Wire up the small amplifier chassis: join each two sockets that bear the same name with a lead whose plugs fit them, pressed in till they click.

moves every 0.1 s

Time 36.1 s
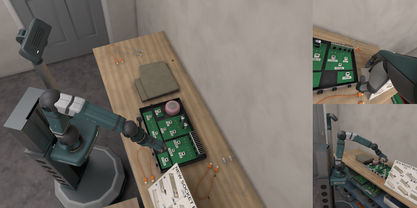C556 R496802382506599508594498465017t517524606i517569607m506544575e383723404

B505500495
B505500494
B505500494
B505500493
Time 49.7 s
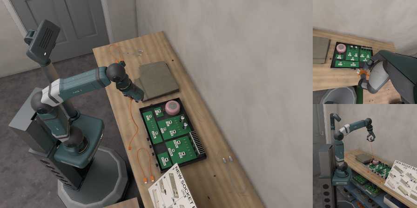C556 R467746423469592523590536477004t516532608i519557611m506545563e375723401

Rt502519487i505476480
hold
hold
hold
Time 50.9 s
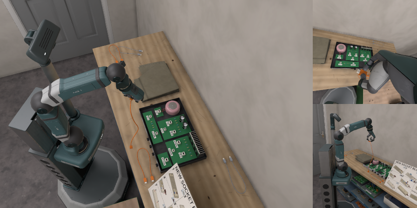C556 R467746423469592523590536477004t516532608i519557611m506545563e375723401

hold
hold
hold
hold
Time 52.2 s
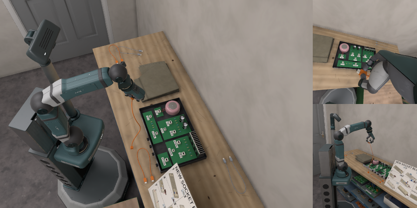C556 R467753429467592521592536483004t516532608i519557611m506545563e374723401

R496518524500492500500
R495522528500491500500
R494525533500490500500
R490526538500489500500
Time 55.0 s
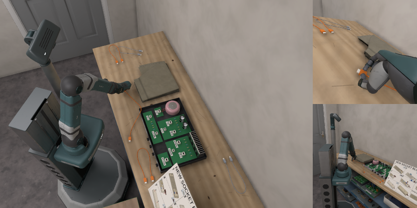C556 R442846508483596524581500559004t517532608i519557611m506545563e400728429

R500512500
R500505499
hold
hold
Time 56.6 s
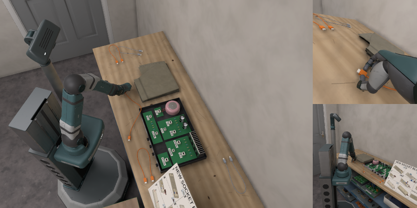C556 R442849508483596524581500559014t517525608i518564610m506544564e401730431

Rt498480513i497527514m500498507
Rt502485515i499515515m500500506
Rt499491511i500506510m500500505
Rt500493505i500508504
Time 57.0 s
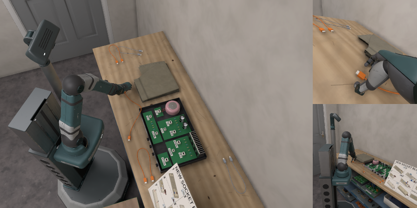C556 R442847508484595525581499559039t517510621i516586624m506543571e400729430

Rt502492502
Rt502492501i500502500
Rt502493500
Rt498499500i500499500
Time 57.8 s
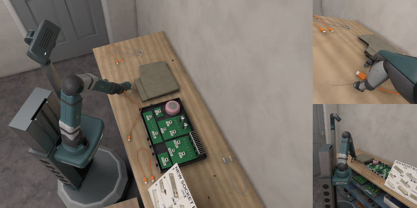C556 R442845508483596524581500559036t516512624i515583626m506543571e399728428

R514468488499502498500t499491500i499507500m500500503
R525469478498503496500i500507500
R533473471498504495500i500505500
R536475468497505495500
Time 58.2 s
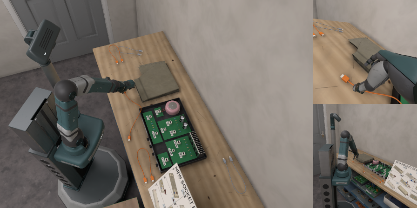C556 R452832500489597523583497555047t515505625i515589626m506543574e394725417

R538476466496505495500
R540476465496505495500
R540478465496505495500
R541480464495505495500
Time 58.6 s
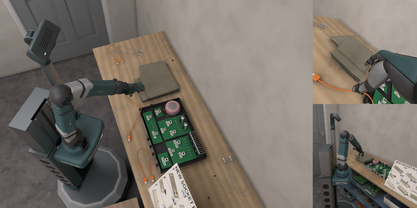C556 R466823488496598519586494550048t515503624i515590626m506543574e391723410

R542483463495505495500
R543487462495504495500
R543491462494504495500
R544495462494504495500
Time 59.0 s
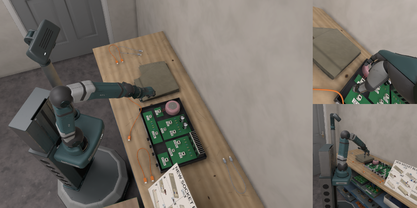C556 R485816471504599510589491544048t515503624i515590626m506543574e393723409

R544498461494504496500
R544500460494504496500
R544501461494503496500
R544501461493503496500
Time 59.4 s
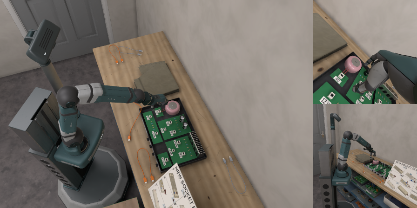C556 R504815455510599501591490540048t515503624i515590626m506543574e401725410

R544501461493502496500
R543501461493502496500
R543501461493502497500
R543501461493501497500
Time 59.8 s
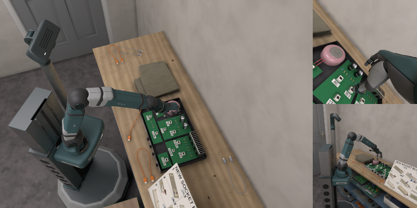C556 R522815439514599491592490538048t515503624i515590626m506543574e412728410

R543501462493501497500
R543500462493500497500
R543502462493500498500
R543504462493500498500
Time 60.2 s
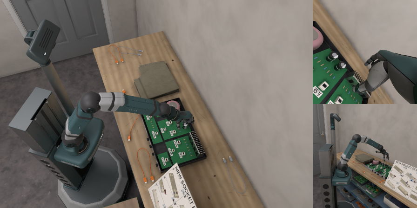C556 R541815423517597481592491539048t515503624i515590626m506543574e425734408

R542508462493499498500
R541511463493499498500
R540516464493499498500
R540519465493498498500
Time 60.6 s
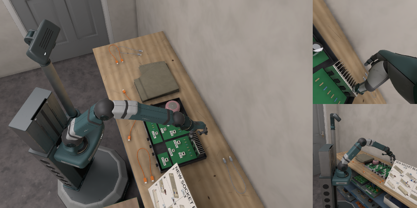C556 R556819409519594473591493540048t515503624i515590626m506543574e439744404

R539522466493498498500
R539524467493498498500
R538525467493498498500
R538525468493498499500
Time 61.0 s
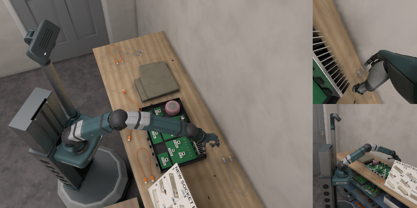C556 R575830392521590463590497544048t515503624i515590626m506543574e454761399

R534523471494498499500
R530520475495498499500
R522514482496498499500
R513509489497499499500
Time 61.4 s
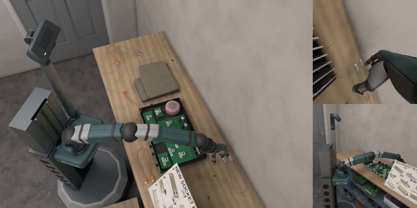C556 R588838381522587457589500546048t515503624i515590626m506543574e464783395

R506503495
R502501498
hold
hold
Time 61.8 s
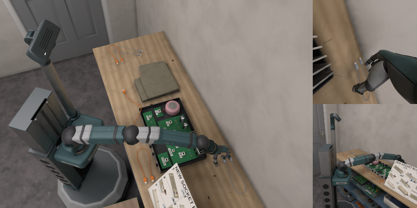C556 R589839380523587456588500547048t515503624i515590626m506543574e465788395

R500504500
R499510499
R499516499
R498516499
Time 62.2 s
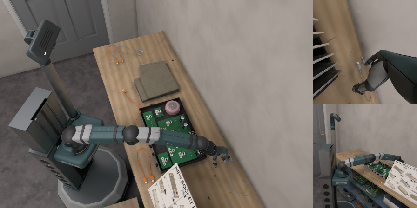C556 R589843379523587456588500547048t515503624i515590626m506543574e465788395

R494512498501501500500
R488505496502503500500
R482501494503504501500
R479500493503504502500
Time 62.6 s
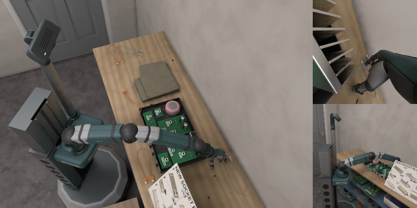C556 R584846378521588457590499544048t515503624i515590626m506543574e463780394

R479499493503504502500
R482498494502504502500
R491497496502502501500
R500495499
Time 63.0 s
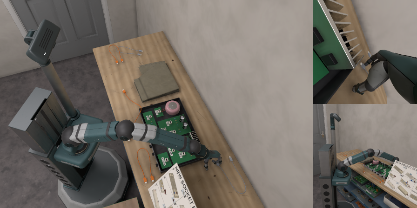C556 R577845375518590459592499539048t515503624i515590626m506543574e459771393

hold
hold
R500500500
hold
R501500500t501501498i500498496
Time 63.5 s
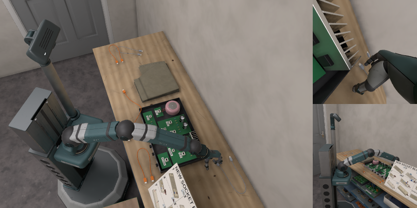C556 R578845376518590460592500539048t515503624i515590626m506543574e459771393

R503499499501501501500t501508493i500489483
R507498499502502501500t501512484i501489483
R513496499503503501500t500510484i501491487
R516495499503503502500t500509489i501491496
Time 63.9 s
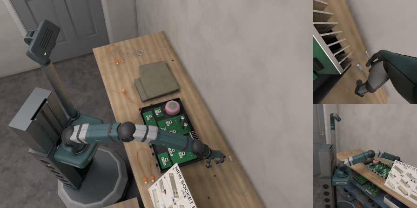C556 R581844375515591462593500537030t516515611i516577609m506543574e461777393

R514496499503503501500t501510495i501491499
R509497499502502501500t501506499i501495500
R504497499501501500500i500497500
hold
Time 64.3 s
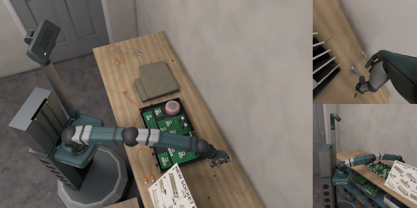C556 R585842375512593464594501534018t517523607i517569608m506543574e465787392

Ri500499500
Rt499499500i500499500
Rt500503498i501496498m500500499
Rt500503500i500499500m500501500
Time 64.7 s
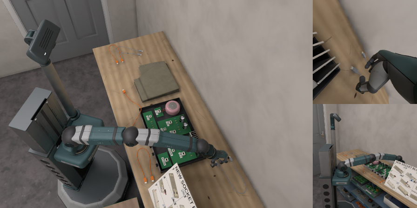C556 R585842375513592464594500534016t517524606i518566607m506543574e465787392

Rt500504499i500497499m500500499
Rt500501501i499502501m500500501
hold
Rt500499500
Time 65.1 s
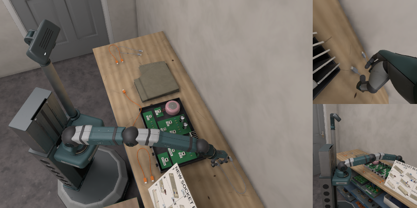C556 R585842375513592464594500534014t517526607i517568608m506543574e465787392

R500501500i500501500
R500504501
R500508502499499500500
R499514504499498500500
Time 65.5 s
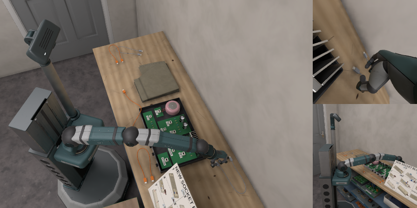C556 R585845376513592464594501535015t517526606i517568608m506543575e465787392

R499518505499498499500
R500515503
R500509501
R500504501
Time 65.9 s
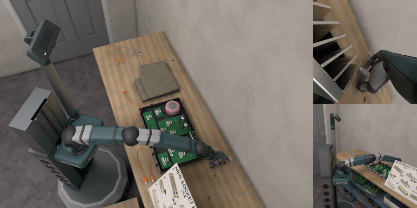C556 R585850377514592463593500536015t517526606i517568608m506543575e465787393

hold
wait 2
Rt501505500i501495500
hold
hold
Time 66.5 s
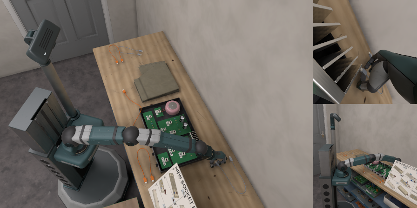C556 R585850377514592463593500536010t517529606i518565607m506543575e465787393

Ri500495500
Rt500501500
Rt500502500i500496500
Rt500503500i501496500
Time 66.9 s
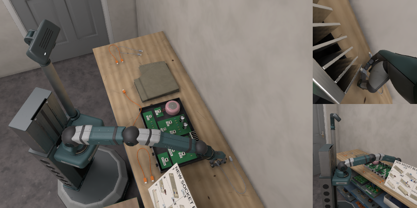C556 R585850377514592463593500536005t518531606i518560607m506543575e465787393

Rt500503500i500496500
Rt500504500i500496500
Rt500503498i500497498m500500499
R500501499t501510494i502490494m500500497
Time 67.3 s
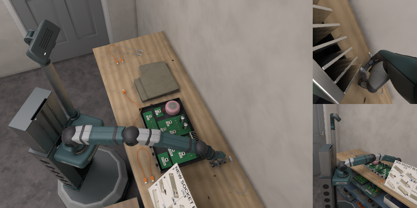C556 R585850377514592463593500536002t518534606i518558608m506543574e465787393

Rt502517490i504484489
Rt502513493i503486492m500500497
Rt501513494m500500497
Rt501509496i502490495m500500497
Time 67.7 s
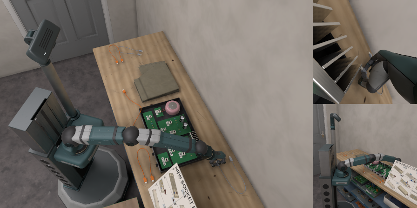C556 R585850377514592463593500536001t518535606i518558608m507543571e465787393

Rt500510495i502489494m500500497
Rt501513493i503487492m500500497
Rt501515492i503485491m500500497
R500498500t502516490i504483489m500500497
R500494500t502518489i504482487m500500497
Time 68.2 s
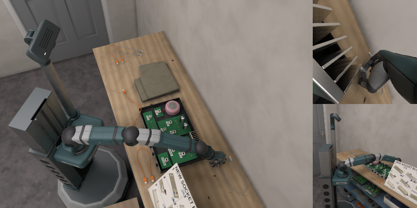C556 R585850377514592463593500536001t518535606i519557608m507544566e465787393

R500487499i504482488
R500480499t500514493i503486491m500501498
R500478500t500510495i502489493m500501498
R500480500t500508496i502491494
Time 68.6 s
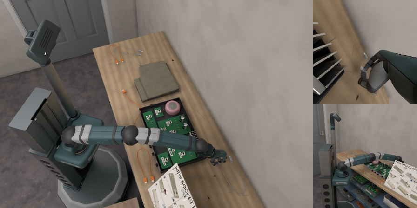C556 R585843377514592463593500536001t518535606i518557608m507544563e464785393

R500485500m500501499
hold
hold
hold
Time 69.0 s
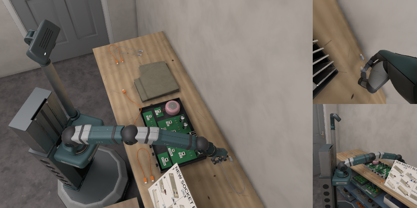C556 R585839377514592463593500536002t518535606i519557608m507545562e464784393

hold
hold
hold
R500500499
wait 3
R501495501499499498500
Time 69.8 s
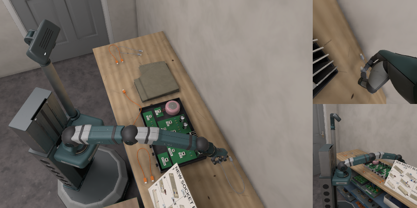C556 R585839377514592463593500536002t518535606i519557608m507545562e464784393

R502487502499499496500
R505475505499499492500
R507465507499499488500
R509455509499499485500
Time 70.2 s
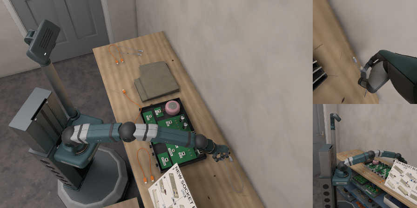C556 R587829378525589462592490537002t518535606i519557608m507545562e461776394

R510449509499499483500
R511447510498499482500
R511447510498498481500
R511446510498499481500
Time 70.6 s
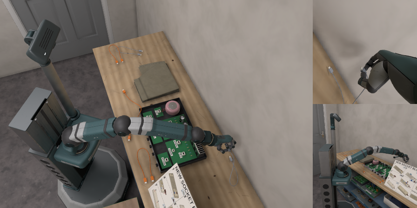C556 R593807382548578460586467539002t518535606i519557608m507545562e456765396

R510446509499499481500i502489493
R509447508499499480500
R507447507498499480500t500511494i503487491m500500501
R505446506498499480500t500513493i503486490
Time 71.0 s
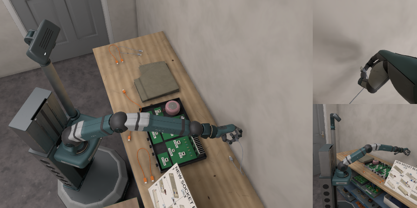C556 R597786386567563460574447541002t518534606i518557608m507545562e453759398

R503449508499499480500t500511495i503487492
R497456516500498484500t500513493i503486490
R491464524499497489500t501515492i504484489
R488468528499496491500t500512494i503487491m500500499
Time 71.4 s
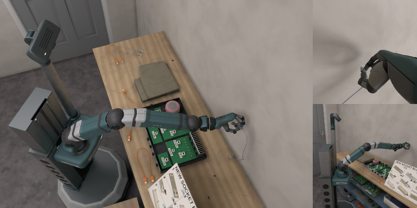C556 R597762393582542462556430544002t518535606i518557608m507545563e449754400

R487472528500496493500t499508496i502490493
R485476530500496495500
R481478534500495497500
R477483540500494500500
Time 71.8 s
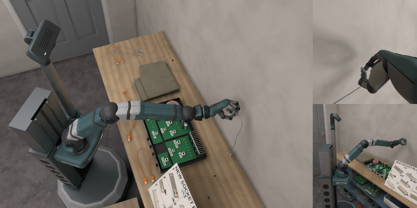C556 R590751406588535467547426548002t517534606i518557608m507545562e442747404

R474488545500493503500
R472492548499493506500t501509496i502489493
R470495548499492507500t501511495i503488492m500500501
R470496548499492507500t501513493i503486490
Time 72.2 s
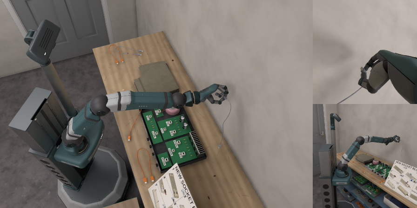C556 R580747423588539475547429553002t517534606i518557608m507545562e432738409

R470496549499492507500t502516492i504484489
R470496549499492507500t502518490i504483487
R470496549498492507500t502519489i504481486
R470495549498491507500
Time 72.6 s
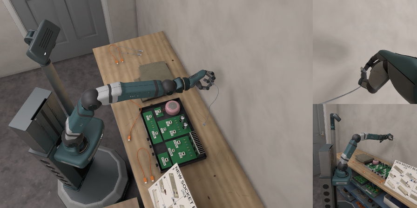C556 R567746444586548484547435559002t517534606i519557608m507545563e422733413

R470496549498491507500
R470495549498491507500
R470496549498491507500
R470495550498491506500
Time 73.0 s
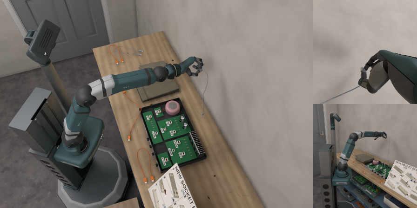C556 R553744468582557494545442568002t517534606i519557608m507545563e416730416

R470495550497491506500t502518490i504482487
R470496550497491506500
R470496549497491506500t502519489i504481486
R470496550497491506500
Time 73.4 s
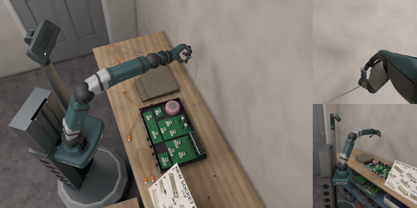C556 R540743489577564502539449577002t517534606i518557608m507545563e413730420

R469495550497491506500
R469496550496491506500t502517490i504483487
R470497549496491505500t502515492i503484489m500500499
R472498546496491504500t502513493i503486490
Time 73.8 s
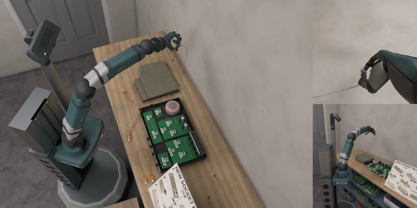C556 R529742507571570508533456583002t517534606i519557608m507545563e414732427

R475500541497492504500
R478503534497494504500t501511495i502488492
R480505530497495504500t500508497i502491494
R478507527496495505500
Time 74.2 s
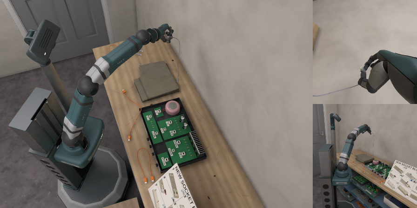C556 R517743525565575512526463589002t518534606i520557608m507545562e416736434

R475508524494494507500
R473510520492495508500
R474512516491495508500
R475515510492496507500
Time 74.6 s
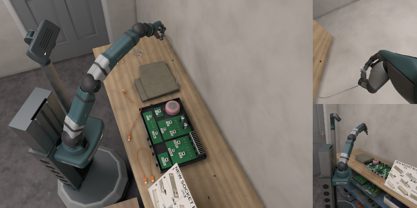C556 R508747533557582508523474594002t518534606i520557608m507545562e417739440

R476519505493497506500
R472522502493497506500
R467526502493496507500t501509496i501490493m500500501
R464526503491495507500
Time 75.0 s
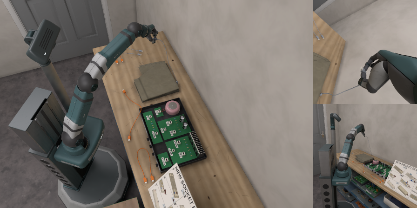C556 R494757535548588501519488598002t518534606i519557608m507545562e413737439

R463525503491495507500t501512494i502488491
R462528503493495506500t501514493i503486490
R460532503496495504500t502516492i504485489
R460535502498494502500t502518490i503483487
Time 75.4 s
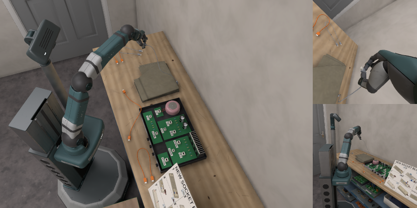C556 R478770536541591496511499599002t518534606i519557608m507545563e407733437

R461537502499494500500t502520489i504481486
R463538502500494500500t502520488
R465535502500495501500
R477522502500497501500
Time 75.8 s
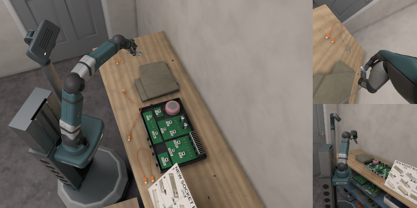C556 R463786537541591499503500600002t518534607i519557608m507545563e400730432

R491508501
Rt502518490i504483487
Rt501514493i503486490m500500499
Rt500510495i502489493m500500498
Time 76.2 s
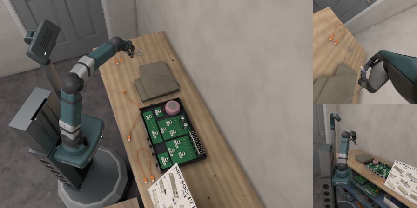C556 R460788537541591499502500600002t518534607i519557608m507545563e399729432

Rt500508496i502491494m500500499
hold
R501499501
hold
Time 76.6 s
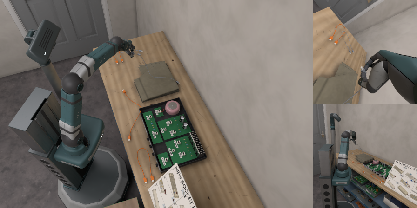C556 R460788537541591499502500600002t518534606i519557608m507545562e399729432

hold
hold
hold
hold
